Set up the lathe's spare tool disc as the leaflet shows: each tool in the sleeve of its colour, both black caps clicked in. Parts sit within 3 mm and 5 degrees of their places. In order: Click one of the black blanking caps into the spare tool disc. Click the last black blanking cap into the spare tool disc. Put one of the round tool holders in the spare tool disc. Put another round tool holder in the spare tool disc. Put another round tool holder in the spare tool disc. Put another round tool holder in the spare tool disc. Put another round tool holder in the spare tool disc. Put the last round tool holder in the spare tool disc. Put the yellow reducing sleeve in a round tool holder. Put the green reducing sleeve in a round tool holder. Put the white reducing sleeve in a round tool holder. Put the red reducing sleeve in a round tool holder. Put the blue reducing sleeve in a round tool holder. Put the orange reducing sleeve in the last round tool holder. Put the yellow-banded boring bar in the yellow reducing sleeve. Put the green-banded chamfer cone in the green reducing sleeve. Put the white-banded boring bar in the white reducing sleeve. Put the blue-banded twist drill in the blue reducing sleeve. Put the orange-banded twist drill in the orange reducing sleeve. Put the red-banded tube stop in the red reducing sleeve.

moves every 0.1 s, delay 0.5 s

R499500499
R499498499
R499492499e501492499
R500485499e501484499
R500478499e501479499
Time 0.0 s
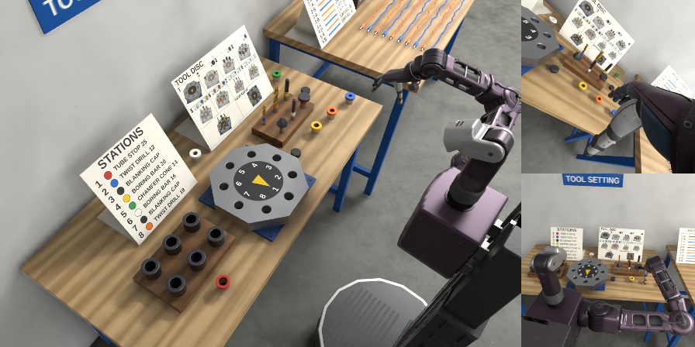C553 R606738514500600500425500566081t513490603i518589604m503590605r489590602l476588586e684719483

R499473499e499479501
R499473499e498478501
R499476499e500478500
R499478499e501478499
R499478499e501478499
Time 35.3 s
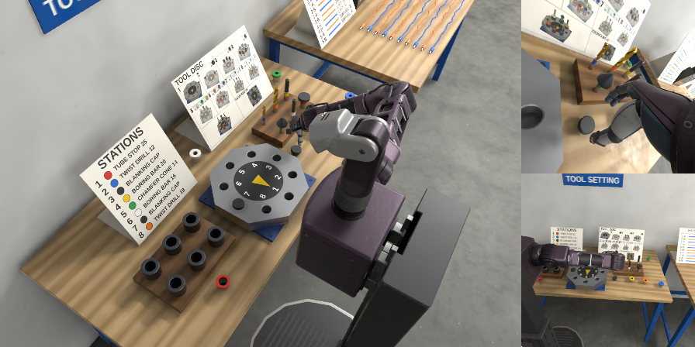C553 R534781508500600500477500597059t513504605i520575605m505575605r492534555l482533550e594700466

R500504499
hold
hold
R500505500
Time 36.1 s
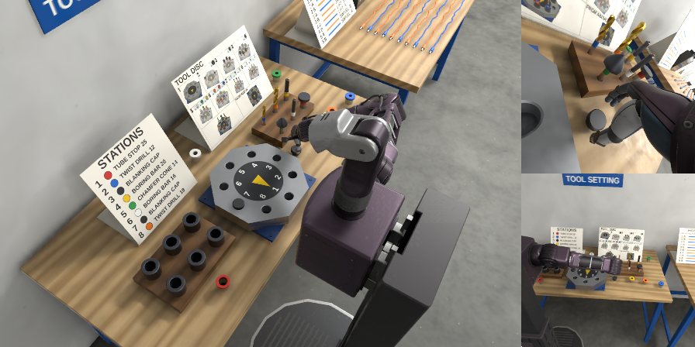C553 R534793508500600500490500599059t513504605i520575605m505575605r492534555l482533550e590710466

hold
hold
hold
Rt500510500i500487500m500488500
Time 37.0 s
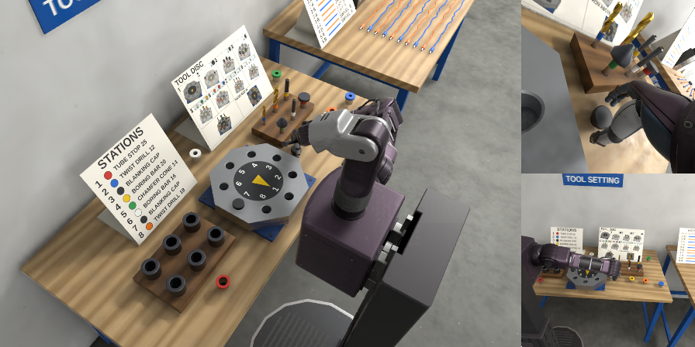C553 R535798508500600500490500599058t513504605i520574605m505575605r492534555l482533550e589714465

Rt502523494i498491497m500492496r500500497l500500498
R500500499t502527492i499487497m500489495l501500498
R500496499l501500498
R500490499t502522494i499489497m499489496r500500498l501501498
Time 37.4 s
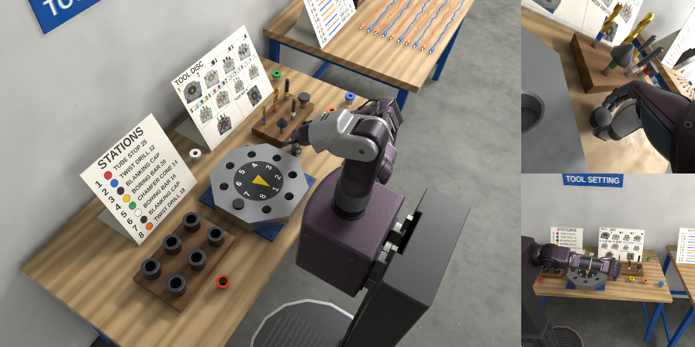C553 R535798508500600500490500599034t513513605i520560606m505561606r492534555l482533550e589714465

R500482499500499500500t501515496i499492498m499491497r499500498l500500498
R499472500500497500500t500506499i499494499m500493499r499500498l500500498
R497463497500493500500t500502500i500495500m500495500r500501498l500500498
R494459493500489500500t499492504i501505502m500504503r500500505l500500504
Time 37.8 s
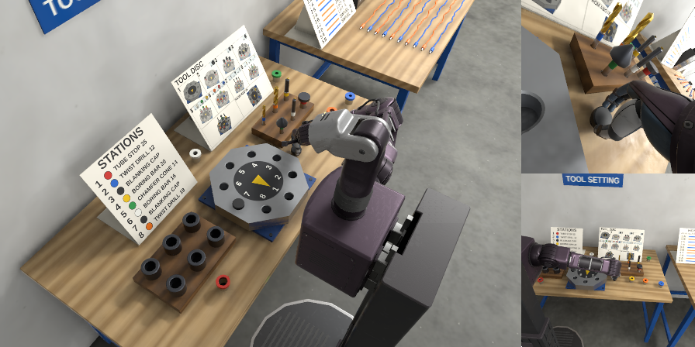C553 R535798508500600500490500599031t513517604i520560605m506561605r492534553l482533548e589714465

R494472494500491500500t499489504i501506502m500505503
R497488497t499490504i501506502
hold
hold
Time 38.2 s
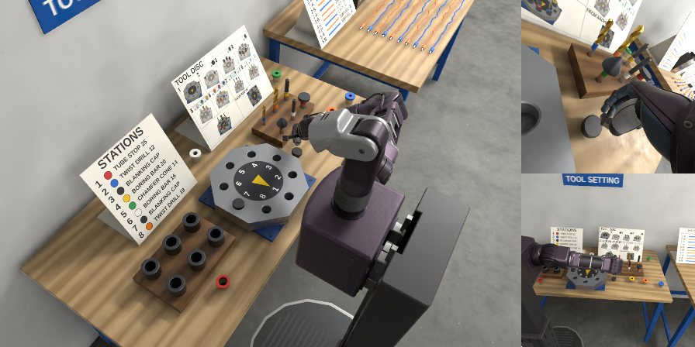C553 R535789508500600500487500599000t514536600i519548603m505549602r491534551l482533546e591709466

R503504497t500491500i500508500m500509500
R506509495500499500500t500480500i500520500m500520500
R506518496t500480500i500520500m500520500
R503526498500498500500
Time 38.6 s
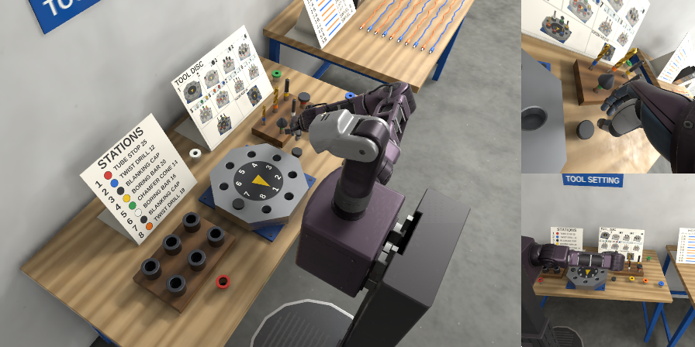C553 R533779507500600500477500597014t513526604i520553605m505553605r492534555l482533550e594701466

R501527499
R500522499
R500513499
hold
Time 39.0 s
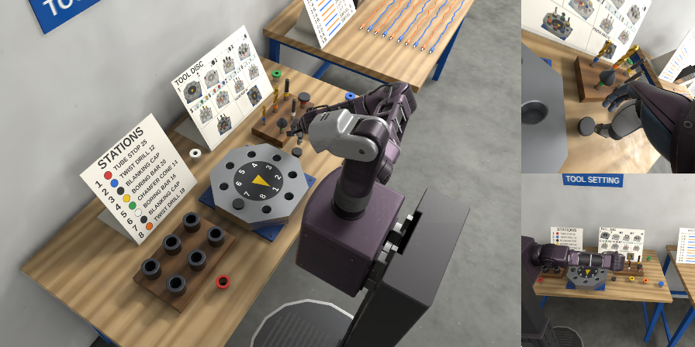C553 R535782506500600500476500597040t513513605i520566606m505566605r492534556l482533550e595701466

hold
hold
R500506500
R500513500
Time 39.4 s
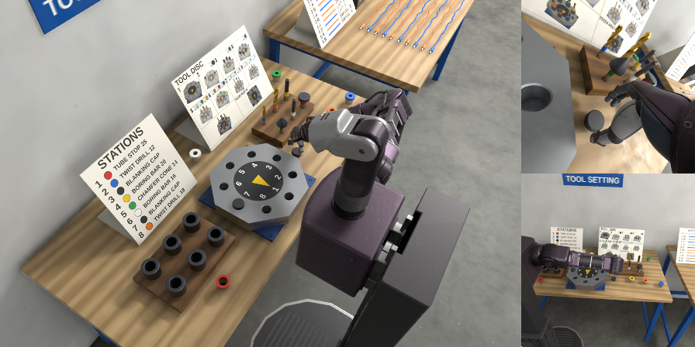C553 R535792505500600499475501597058t513504605i520575605m505575605r492534556l482533550e593706466

R500516500
R500513499
R499508499
R499502499
hold
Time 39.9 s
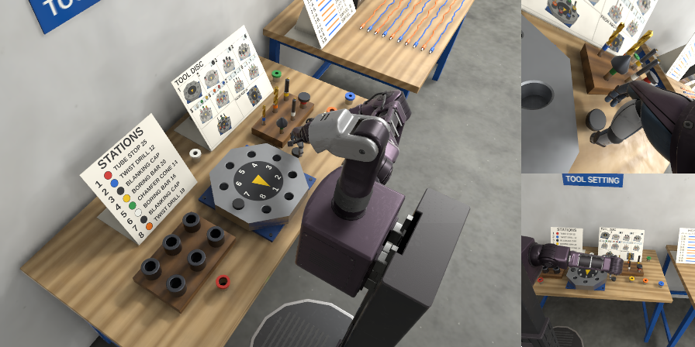C553 R535793506500600500475500597058t513504605i520575605m505575605r492534556l482533550e592708465

hold
hold
Rt500512500i500488500m500488500
hold
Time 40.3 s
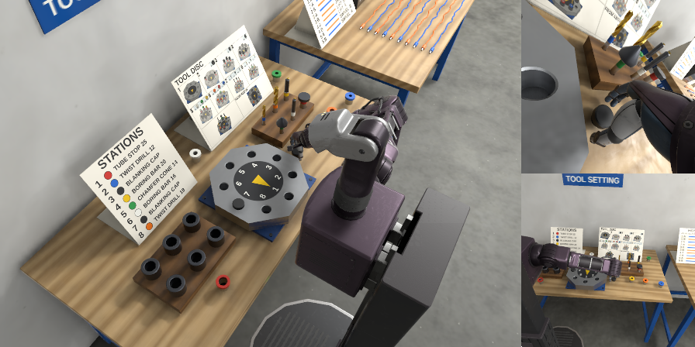C553 R535799506500600500475500597058t513504605i520575605m505575605r492534556l482533550e591712465

Rt500511500i500488500m500488500
Rt500510500i500489500m500489500
Rt500498500i500495500m501500500
Rt500504499i499499499m500499499
Rt501515497i499496499m500495498r500500498l500500498
Rt502525494i498491498m499490497
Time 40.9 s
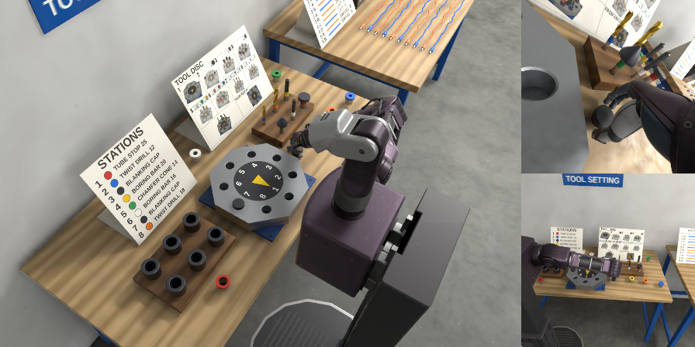C553 R535799506500600500475500597042t513512605i520566605m505566605r492534556l482533550e591712465

Rt502525493i499489497m500488496r500500497l501500498
Rt502525493i498485497m500485496l501500498
Rr500500498
Rr500500498l500500498
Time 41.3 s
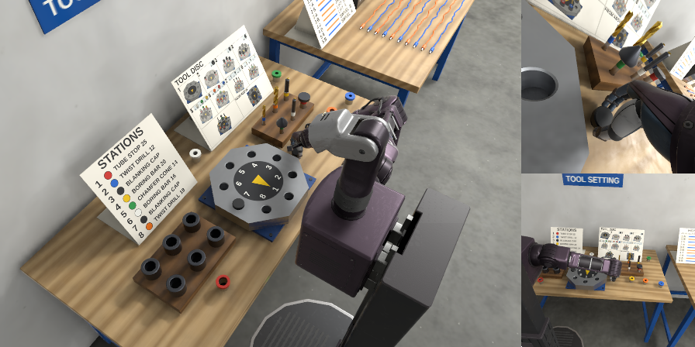C553 R535799506500600500475500597036t513513605i520561606m505562605r492534556l482533550e591712465

Rt502526492r500500498l500500498
R500499499
R500493499r500500498l500501498
R500485499500499500500
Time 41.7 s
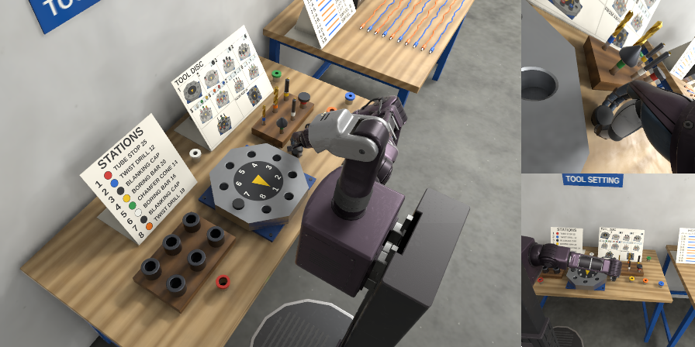C553 R535799506500600500475500597032t513516604i520561605m505562605r492534553l482533548e591712465

R499475500501498500500
R498468498500496500500r500501498l500501499
R495461495500494500500
R491457492500492500500
R485463487500491500500
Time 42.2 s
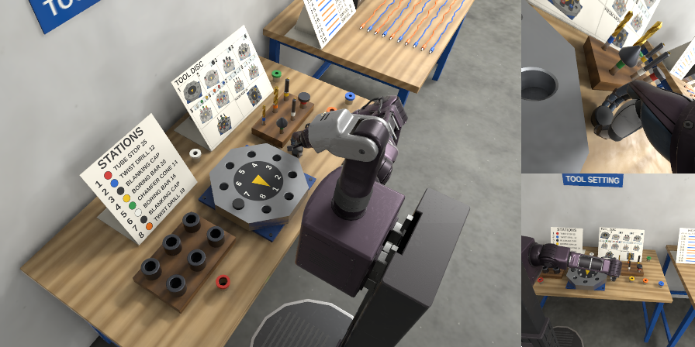C553 R535798506500600500475500597032t513516604i520561606m505561606r492534550l482533545e591712465

R479472482499491500500
R472485477499491500500r500501499l500500499
R467495474500491500500
R469506475500491500500
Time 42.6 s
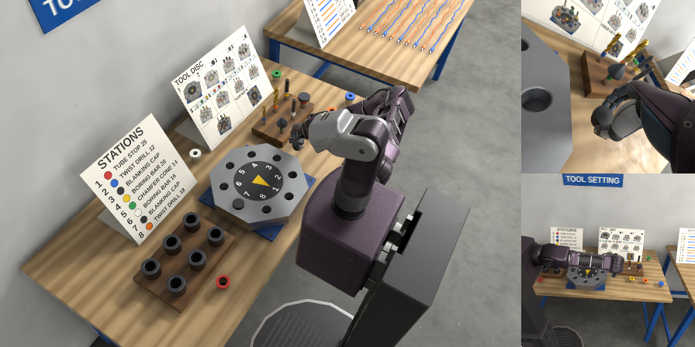C553 R535786505500600500470500595032t513516604i520561606m505561606r492534548l482535544e595702466

R475512479500492500500
R485516487500494500500
R492516493
R498511497500498500500
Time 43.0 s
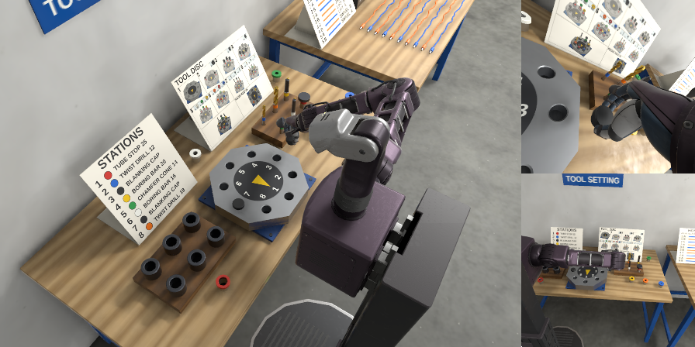C553 R527774499500600500458500591032t513516604i520561606m505561606r492535547l482535543e595698466

R499506498
hold
hold
hold
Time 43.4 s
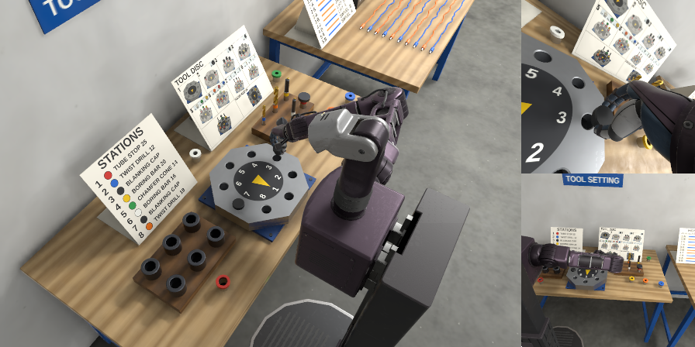C553 R516778491500600500448500586032t513516604i520561606m505561606r492535547l482535542e591707467

R500501500
R500503500
R499505500
R499505499
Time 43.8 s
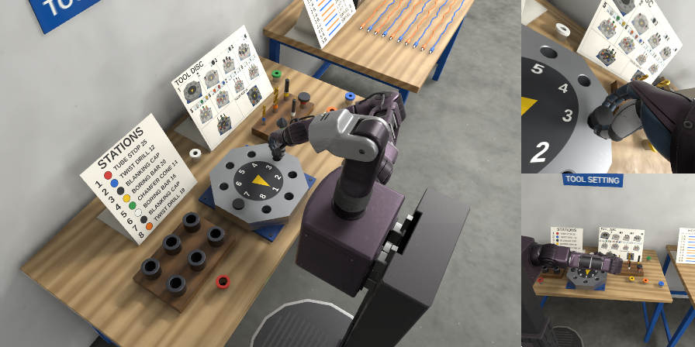C553 R516781490500600500447500585032t513516604i520561606m505561606r492535547l482535542e590709466

R500505499
R500505499
R500506499
R499506499
R500506499
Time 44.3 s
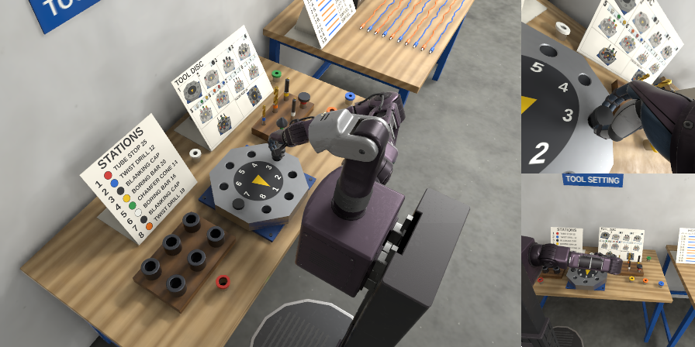C553 R516783490500600500447500585032t513516604i520561606m505561606r492535547l482535542e590710466

R500506499
R500505499
R500505499
R500506499
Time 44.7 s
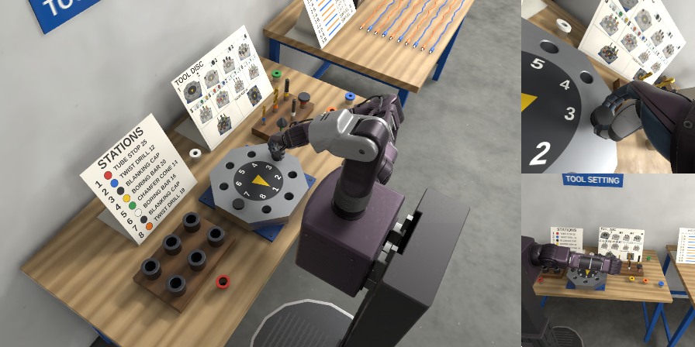C553 R516785490500600500447500585032t513516604i520561606m505561606r492535547l482535542e589711466

R500508499
R500510499
R500512499
R499501500500500500500
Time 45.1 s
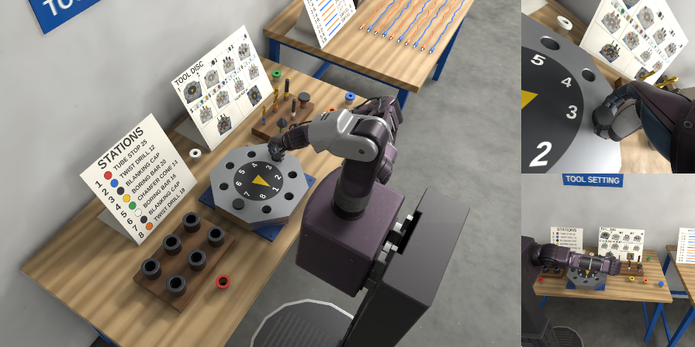C553 R516787490500600500447500585032t513516604i520561606m505561606r492535547l482535542e589713466

hold
R499501500
hold
hold
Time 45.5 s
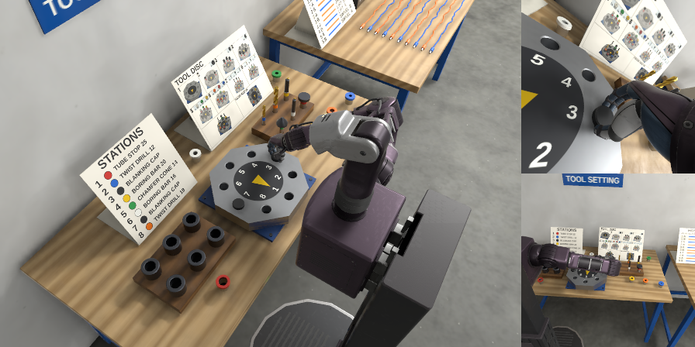C553 R515788490499600501447499585032t513516604i520560606m505561605r492535547l482535542e589713466

hold
R500498498499501499500
R500496498
hold
hold
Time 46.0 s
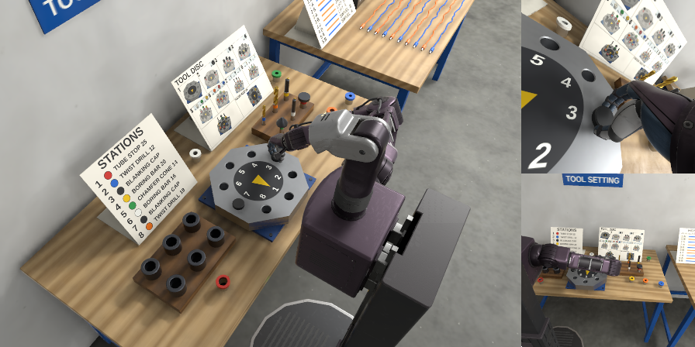C553 R515788491499600501447499585032t513515604i520560606m505560605r492535547l482535542e589713466

R500496498t502520495i499490497m500490496r500501500
R500494499t500507499i500497499m500496499r500501500
R500489499t500499500i500501500m500501500r500499500
R500482498500499500500t500497500i499503500m500503500r500499500
R497474494500496500500t500495500i499505500m500505500
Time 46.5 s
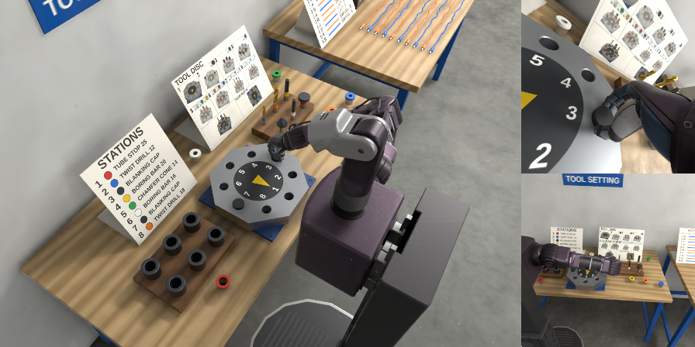C553 R515787490500600500447500585032t513515604i520560606m505561606r492535547l482535542e589713466

R492470490500492500500t500485500i500516500m500515500r500499503l501498502
R483472480500489500500t500483500i500519499m500518499l500499504
R474478469500486500500t500487500i500515499r500499506l500499503
R466487460500484499500t500494500l500500505
R463493456500484499500i500502500m500502500
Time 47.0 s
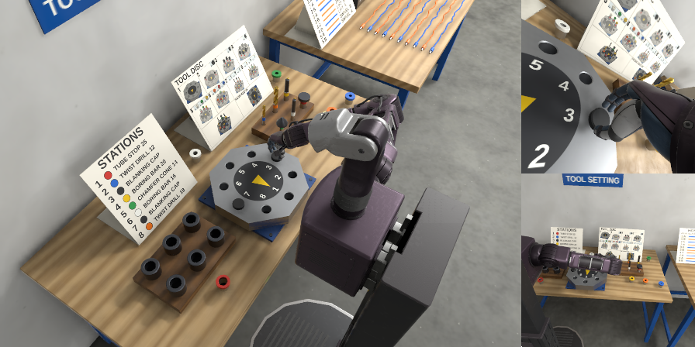C553 R515784490500600500447500585034t513515604i520561606m505562606r492535547l482535542e590711466

R462498454500483500500r500500502
R462500455499483500500
R462500455500483500500i500499500r500500502l500500501e466524498
R462500455500484500500
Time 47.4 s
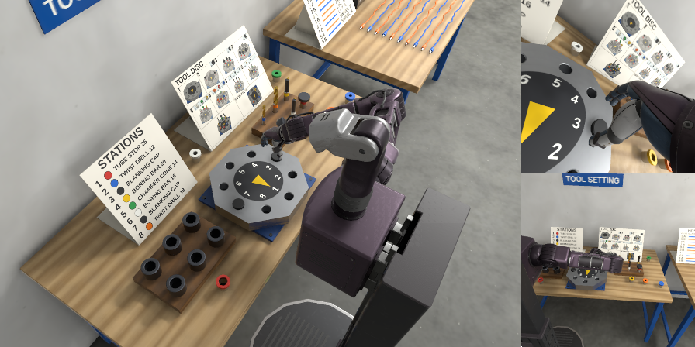C553 R509773483500600500435499576069t512498604i520580605m505580605r492534550l482533546e589708467

R461499454500483500500
R461500454499483500500
R462500454500483500500
R462500454500483501500
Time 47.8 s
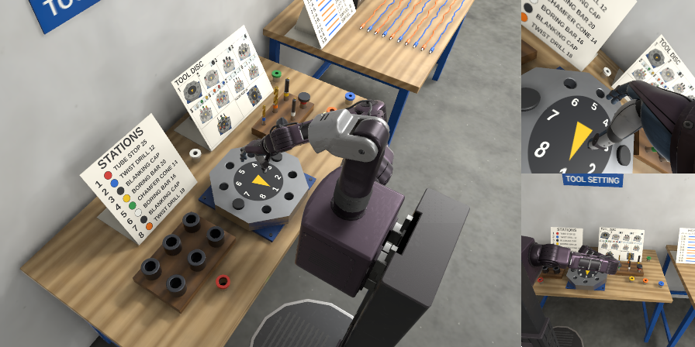C553 R494771465500600500419500559073t512496605i520582605m505582605r492534554l482533549e578719467

R462499454500483501500
R462499454500483500500e455507486
R463500454500483500500
R463500455500484500500
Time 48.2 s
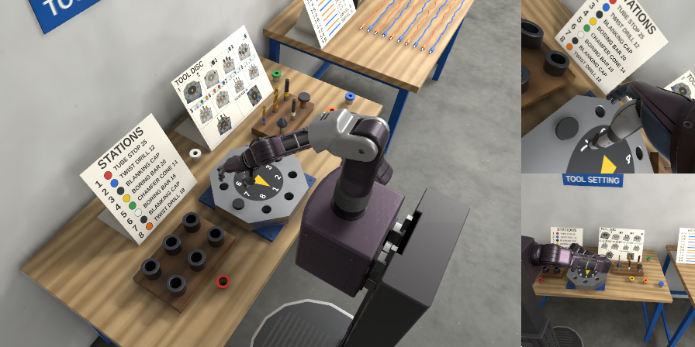C553 R478771447501600500407501538072t512496605i520581605m505582605r492534555l482533550e562728465

R462499454499484501500
R463499454499483501500
R463499455500483501500
R463499455500483500500
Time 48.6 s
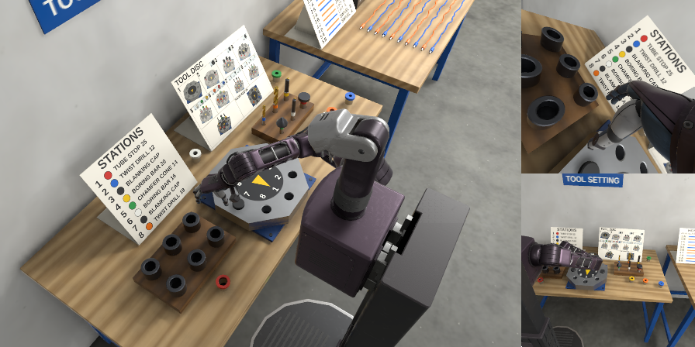C553 R462771428500600500401500514072t512496605i520581605m505582605r492534555l482533550e543734459

R462500454500483500500
R463501455500484501500
R467506460500486501500e467490466
R473511467500487501500
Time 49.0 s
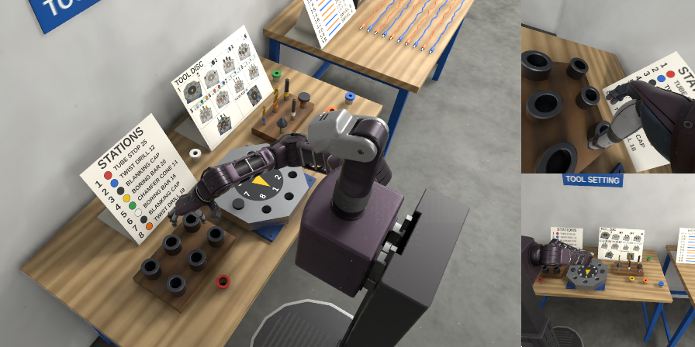C553 R446771410500600500400500491072t512497605i520581605m505582605r492534555l482533550e525735450

R483516479500490501500
R492517489500494501500
R498513496
R500506499
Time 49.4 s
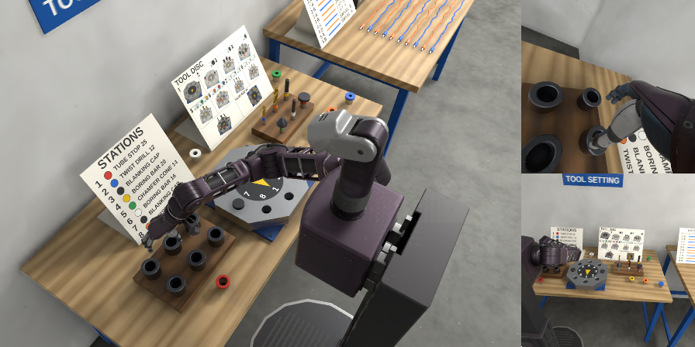C553 R431772392501600500406501467072t512497605i520581605m505582605r492534555l482533550e508732436

hold
R500500500500500500500
hold
hold
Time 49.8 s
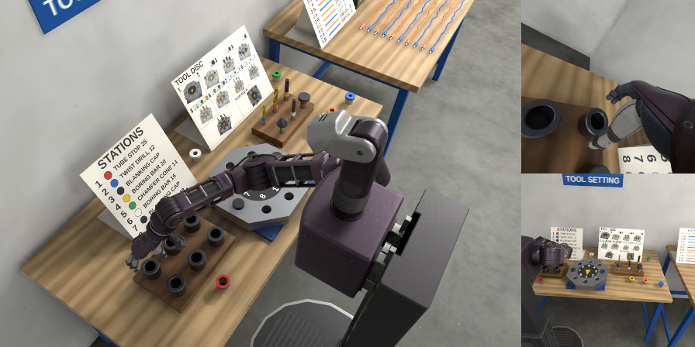C553 R422777382500600501411501454072t512497605i520581605m505582605r492534555l482533550e501731426

hold
hold
R501500499
R502500499
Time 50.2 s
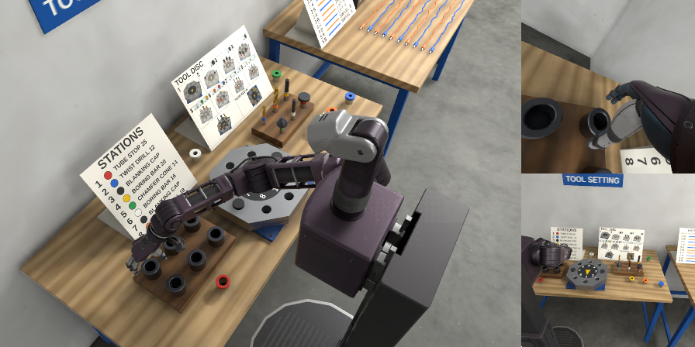C553 R422779382500600500412500453072t512497605i520581605m505582605r492534555l482533550e501731425

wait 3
R499504502
R497510504
R498517503e499500497
R499521500e498499497
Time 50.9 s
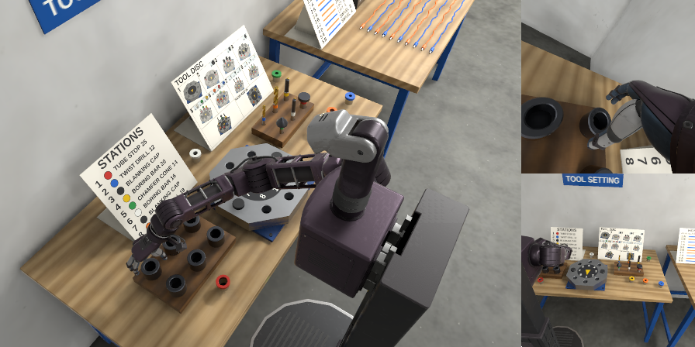C553 R423779382500600500412500453072t512497605i520581605m505582605r492534555l482533550e501731425

R500520499e498499497
R500515499e499501496
R501508500e500500499
hold
hold
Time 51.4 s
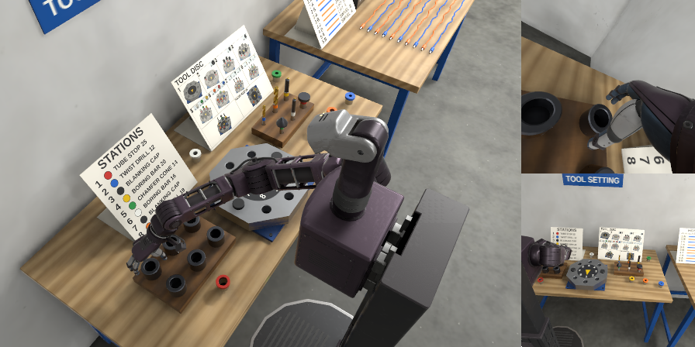C553 R422783383500600500412500453072t512497605i520581605m505582605r492534555l482533550e501732425

R500499499
hold
Rt500512500i500487500m500488500
hold
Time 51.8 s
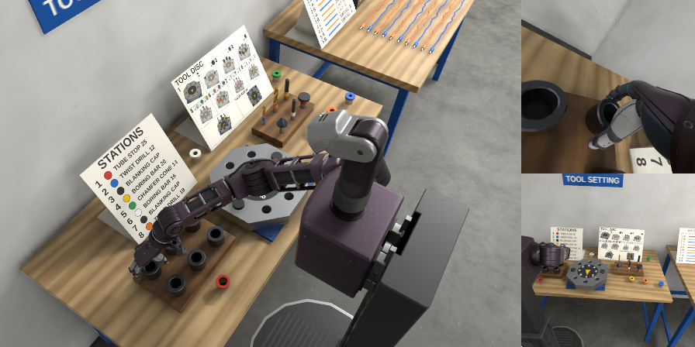C553 R422789383500600500412500453072t512497605i520581605m505582605r492534555l482533550e500731423

Rt500510500i500488500m500488500
Rt500510500i500496500m500491500
Rt500511500i500502500m500501500
Rt500505500i500497500m500497499
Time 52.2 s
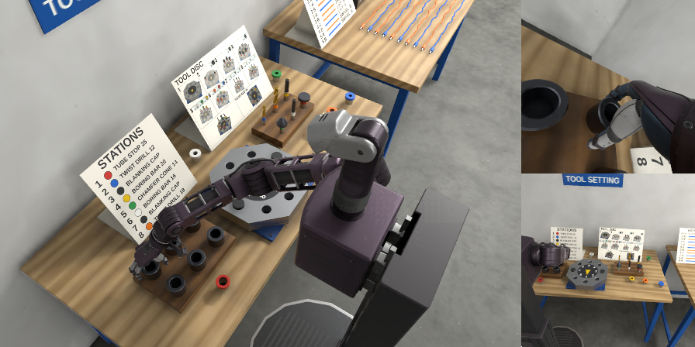C553 R422790383500600500412500453072t512497605i520581605m505581605r492534555l482533550e500731423

Rt501517497i499488499m500489497r500500498l501500498
Rt502528493i499481497m500481495
R500495499t502532491i499481496m500481495r500500497
R501487500t502534490i498480496m500480495l500500498e497490508
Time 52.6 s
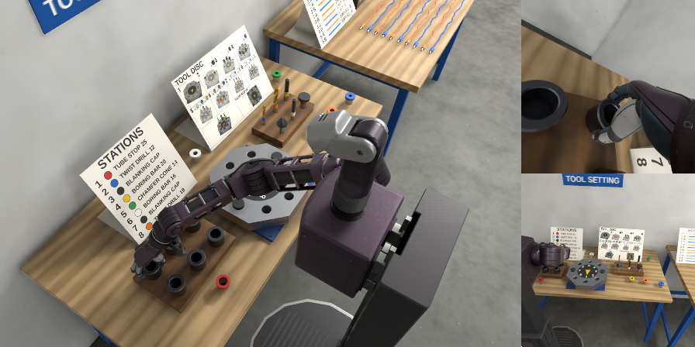C553 R421789383500600500412500453049t513509605i520570605m505570606r492534555l482533550e500731423

R500477500r500500498e496484513
R501470499t503534490r500500498l500500498e496483513
R502464500499502500500r499500498l500500498e497485513
R503462503500505500500e500486515
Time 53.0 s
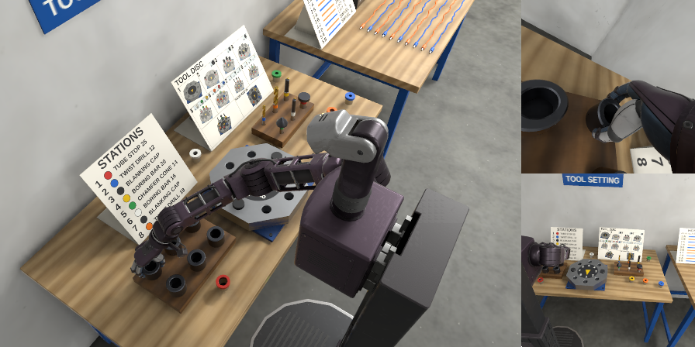C553 R421790383500600500412500453046t513511605i520568605m505570605r492534554l482533548e500731423

R508465511500508500500m499481495r500500498l500501498e504488520
R515468522500511500500e512490529
R522474534500513500500e521493536
R528481542500514500500r500501499l500501499e527496538
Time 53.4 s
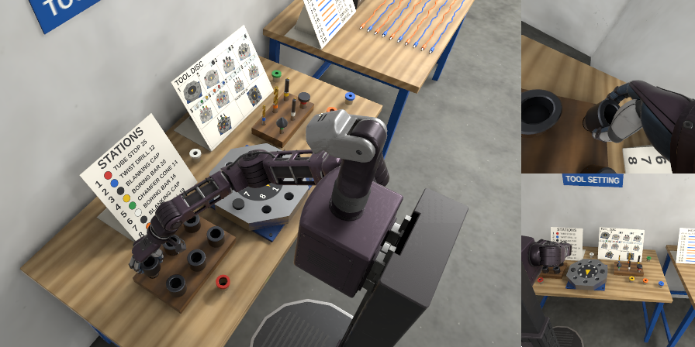C553 R422781383500600500412500453045t512510605i520567605m506569605r492534551l482533546e499727427

R531489546500515500500e533499538
R532495547500515500500e535500535
R531497548500515499500r500501499l500500499e537500532
R531498548500515499500e538499528
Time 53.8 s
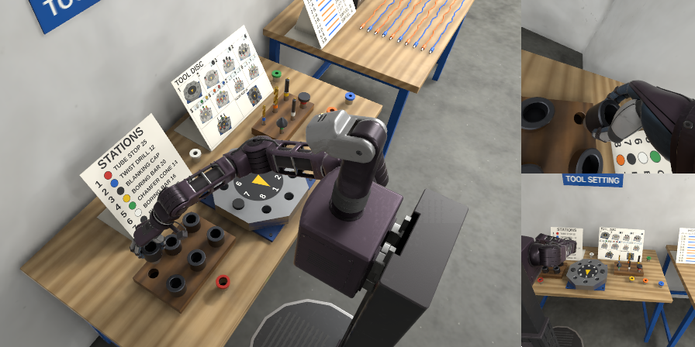C553 R426768390500600500406500465045t513510605i520567605m505569605r492533549l482534544e501722436

R531499547500515499500e539498526
R532498547500515500500e540496524
R532498548501515500500r499501499e540495521
R531498547501515500500e539493518
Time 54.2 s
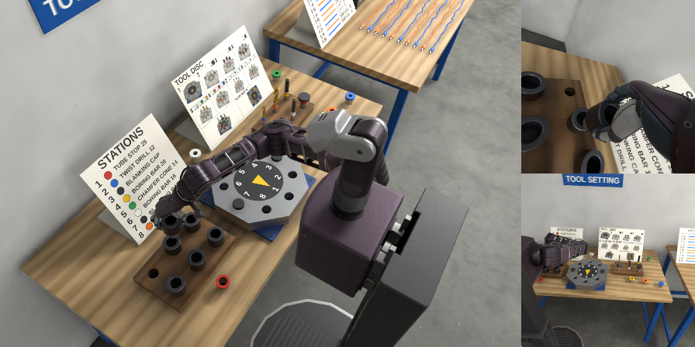C553 R438765409499600500401499486045t513510605i520567605m505569605r492534548l482535543e514722451

R531498547500515499500e538492515
R531499546500515499500e539492513
R528501543500513500500e536496508
R525506537501512500500e531498505
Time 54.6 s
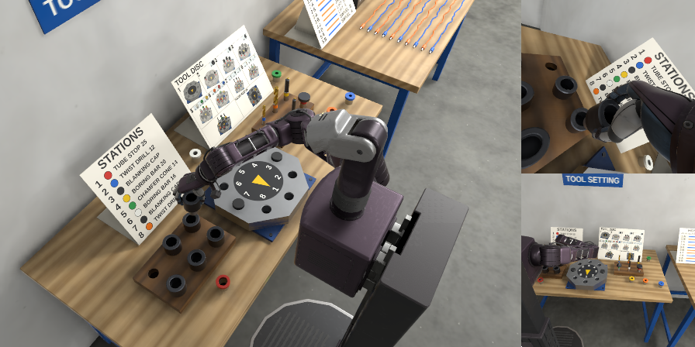C553 R451765429499600499400500507045t513510605i520567605m505569605r492535547l482535543e530721462

R518511527501510500500e521501502
R510515515501507500500e511504499
R504513505500504500500e504505498
R502507500e501502499
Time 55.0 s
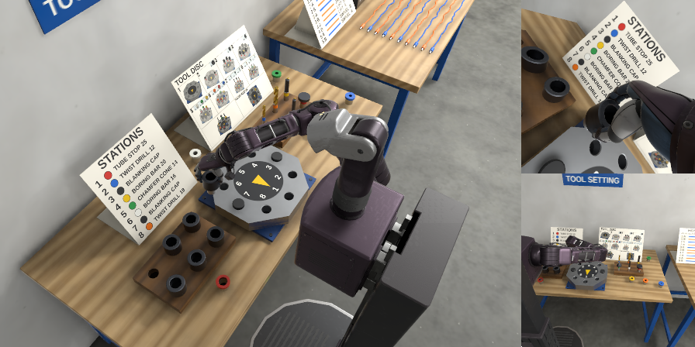C553 R464765448500600499404500528045t513510605i520567605m505569605r491536547l481535543e547719468

R501501498
hold
hold
hold
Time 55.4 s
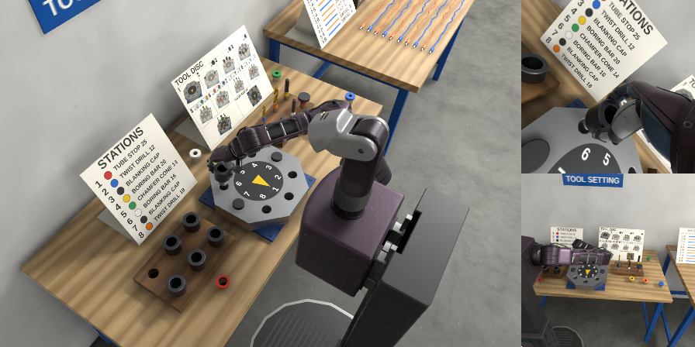C553 R470771459500600500408500540045t513510605i520567605m505569605r491536547l481535543e556719469

hold
R500496498
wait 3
R500498498501500499500
R500500497502500498500
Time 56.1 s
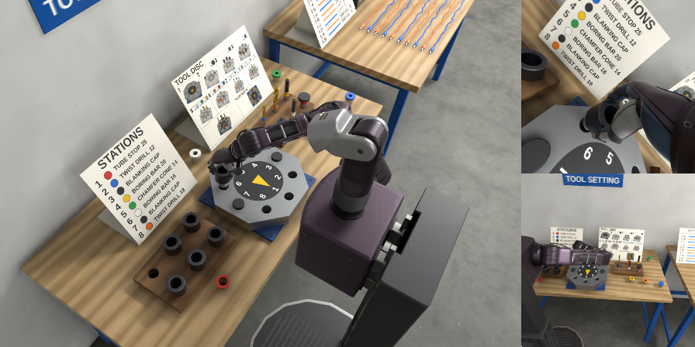C553 R470773459500600500409500540045t513510605i520567605m505569605r491536547l481535543e556720469

R499502496502500497500
R499503496
R499503497501500499500
R501503499
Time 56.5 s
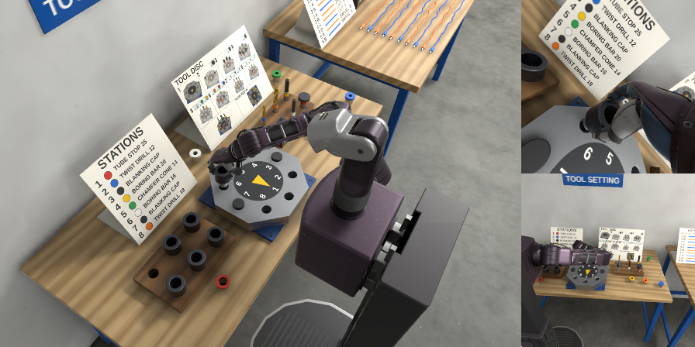C553 R470773459500600500409500540045t513510605i520567605m505569605r491536547l481535543e556720469

R501503499
R501503498
R500503498
R500503498
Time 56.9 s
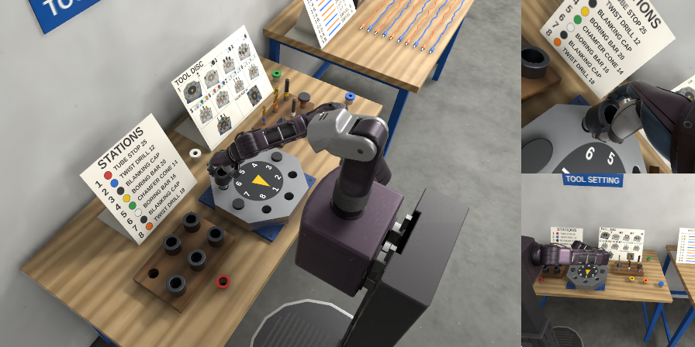C553 R470775458503600501409502540045t513510605i520567605m505569605r491536547l481535543e554721468

R500504498
R501503498
R501503499
R500503499
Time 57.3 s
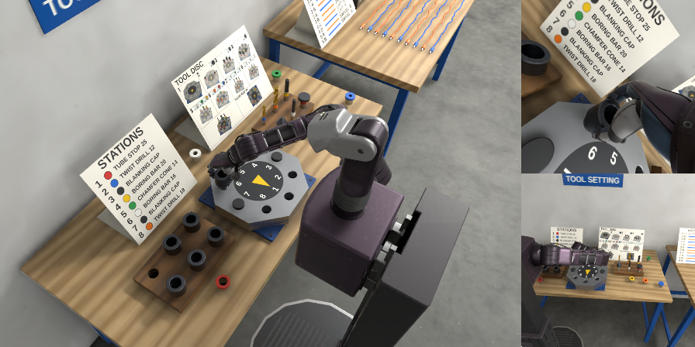C553 R470777458503600502409502540045t513510605i520567605m505569605r491536547l481535543e554722468

R500503498
R500503498
R500503498
R500503499
